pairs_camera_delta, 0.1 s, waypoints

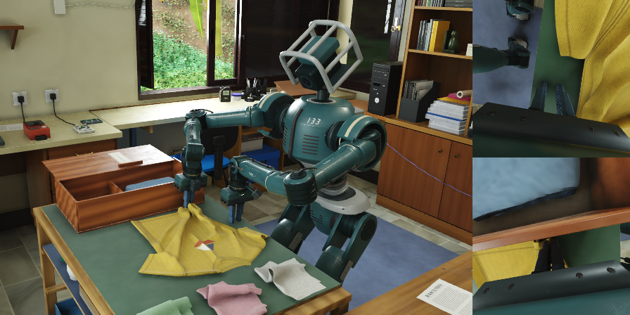R -175 169 1718, -15 90 42, 81 -13 57, 4. L -4 216 1664, -9 92 39, -82 16 -55, 19. Base. Camera 764, 3 -95 -32

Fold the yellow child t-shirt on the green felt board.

R: position x=-2 y=+1 z=-1 rotation rx=-0.2 ry=-0.1 rz=+0.5 grip=-4 | L: position x=-2 y=+10 z=+4 rotation rx=+0.2 ry=-0.7 rz=+0.0 grip=-1 | base forward=+0 left=+0 turn_left=+0.0
